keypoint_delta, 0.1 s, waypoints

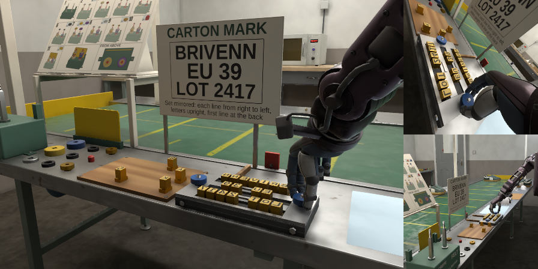R 151 212 452, -1 100 1, -6 -1 100, 23, tips 13 20 104, 20 56 106, 5 56 105, -8 34 54, -18 33 49. Base. Camera 242, 0 24 97, 100 1 0

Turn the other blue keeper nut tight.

R500500500500500514501500486t501511497i499494498m500494498r500500499l500501500 B500500500
